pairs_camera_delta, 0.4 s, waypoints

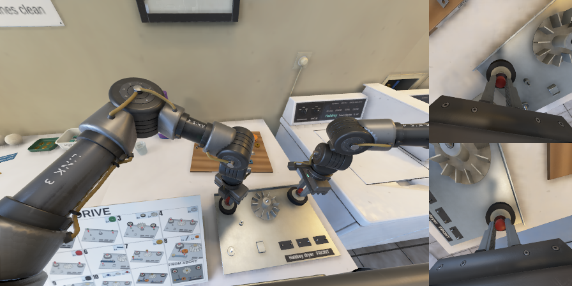R 352 190 574, 0 72 69, 3 -69 72, 21. L 54 213 549, -1 72 69, 70 50 -51, 21. Base. Camera 613, 0 -72 -69

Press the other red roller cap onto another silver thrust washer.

R: position x=+0 y=+4 z=+4 rotation rx=+0.2 ry=-0.4 rz=-0.3 grip=-10 | L: position x=+0 y=+6 z=+6 rotation rx=+0.0 ry=+0.7 rz=+0.3 grip=-10 | base forward=+0 left=+0 turn_left=+0.0
